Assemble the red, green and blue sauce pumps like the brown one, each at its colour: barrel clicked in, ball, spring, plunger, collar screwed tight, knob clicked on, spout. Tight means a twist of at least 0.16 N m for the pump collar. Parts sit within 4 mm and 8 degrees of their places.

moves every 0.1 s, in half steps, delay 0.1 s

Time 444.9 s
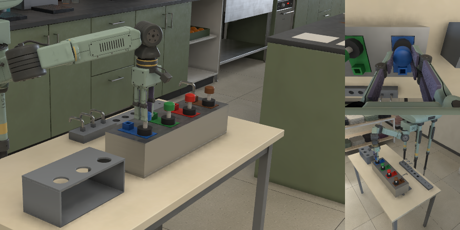C519 R481641670501600500445500417033e400597634

hold
R500502498
R500500498500500502516
R500500500
hold
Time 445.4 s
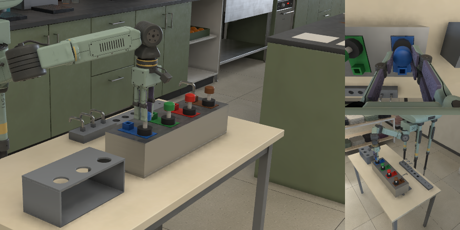C519 R481641670500600500444500417035e400597634

hold
hold
hold
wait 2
R498476504
R493454512500500500480
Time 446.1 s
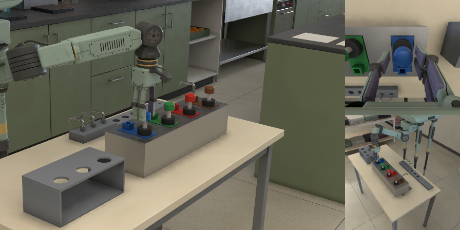C519 R481641670500600500444500417050e400597634

R478446539
R466454564500500498500
R457478583
R451502593
R451520593
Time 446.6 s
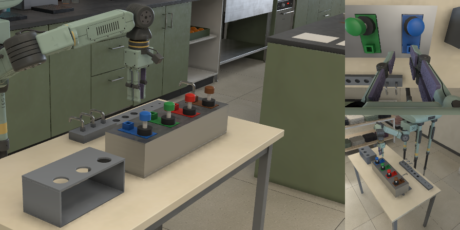C519 R473631685501600499445500417030e399590637

R451528593
R451530591e527520509
R451532593500500500500e539532512
R451532593e537518520
R453530591e532500528
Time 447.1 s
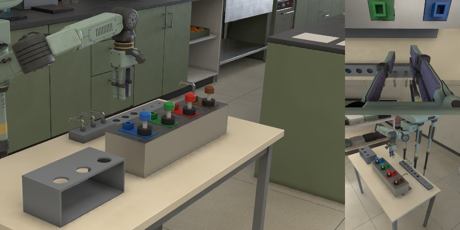C519 R460638710501600499444500417030e404592639

R451528591e542512532
R451530591e552526537
R453530589e549516543
R453530589e541498552
R453536589e543500556
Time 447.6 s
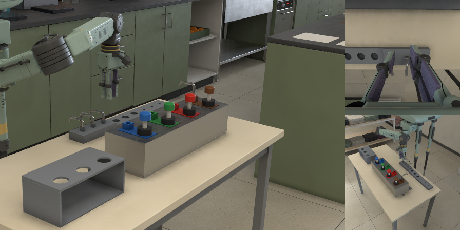C519 R446646735501600499444500417030e415595649

R458542580e551530553
R471544556e544544542
R484540531500500498500
R493524512
R498508502
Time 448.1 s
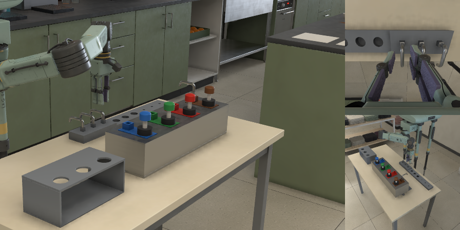C519 R438657750502600498444500417030e426600661

hold
hold
R500516500
R500534502
R502544502
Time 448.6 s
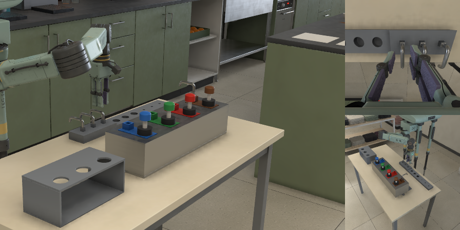C519 R438660750502600498444500417030e426600662

R500546500
R500542500
R500534500
R500520500
hold
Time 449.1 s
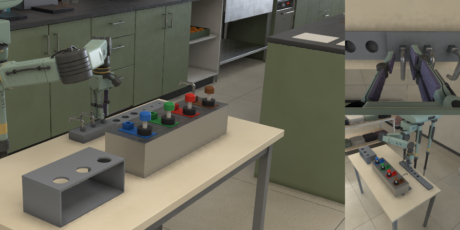C519 R438671750502600498444500417030e428605662

hold
R500500500500500500470
hold
hold
hold
hold
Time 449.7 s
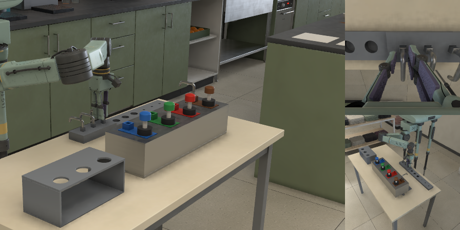C519 R438671751502600498444500417019e428605662

hold
hold
hold
hold
hold
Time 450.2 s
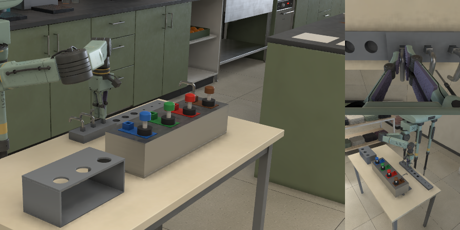C519 R438671750502600498444500417009e428605662

hold
hold
R500476500
R502450500
R514428497e492478496
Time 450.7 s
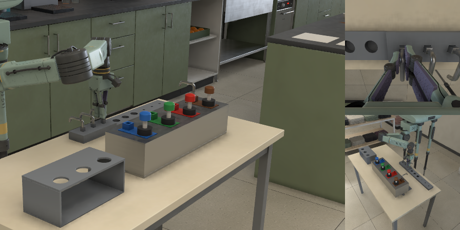C519 R438669750502600498444500417008e428604662

R534420492502500502500
R561428483
R583442477
R599454474
R603464474
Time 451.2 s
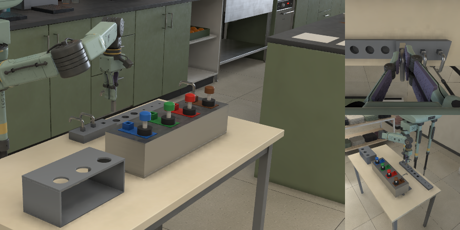C519 R450650747501600499444500417008e426599661

R603468474
R607468472
R605468474500500500500
R605468472e518502539
R603468474500500498500e521502547
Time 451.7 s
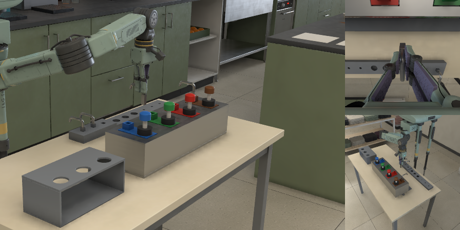C519 R478641740500600500444500417008e428598667

R601472474
R581488479500500498500
R555504487
R528506494
R510504497
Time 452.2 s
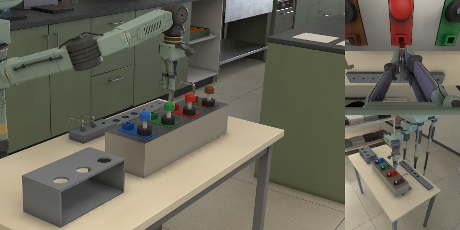C519 R501636735499600500444500417008e433599680

hold
hold
hold
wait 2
R502504500
R502508500
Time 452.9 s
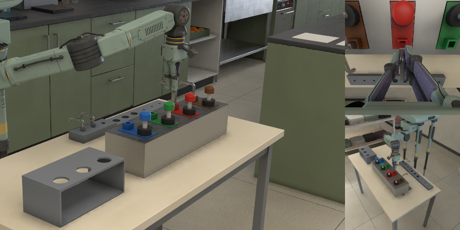C519 R502636734500600500444500417008e433599680

R500512500
R500512500
R500512500
R500510500
R500510500
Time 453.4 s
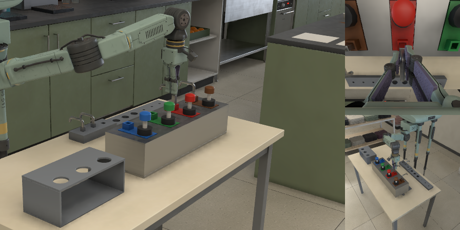C519 R502640734500600500444500417008e434600679

R500510500
R500512500
R500512500
R500508500
R500504500
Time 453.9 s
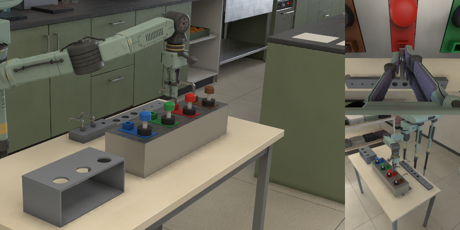C519 R502643734500600500444500417008e434602678

hold
hold
R500500500500500500517
hold
hold
hold
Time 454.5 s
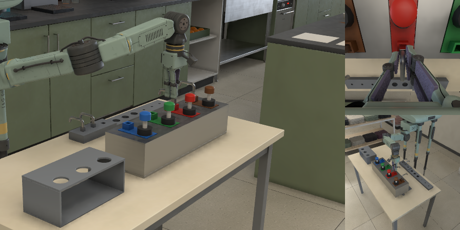C519 R502643734500600500444500417016e434602678

hold
hold
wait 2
R496478500
R490456501500500500504
R466440502
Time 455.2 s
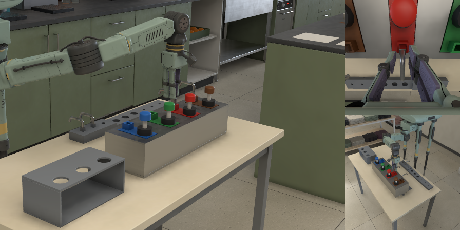C519 R502641734500600500444500417025e434601678

R440442503
R418464505
R404492507498500500500
R398514508
R396526508
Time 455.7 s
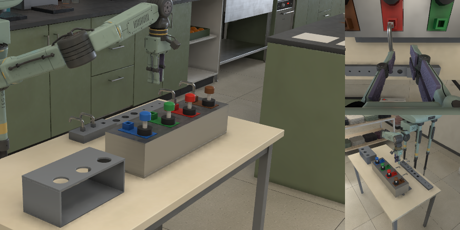C519 R485630735501600499444500417030e428594670

R398532508e477510449
R400536506e479512455
R402536508500500502500e480510461
R400536508e482508469
R398538508
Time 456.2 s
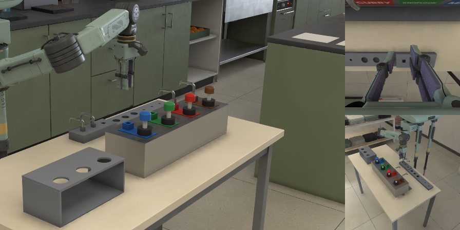C519 R458638737502600499444500417029e421595657

R404540507
R412550507500500500500
R422560506
R450556503
R474548501
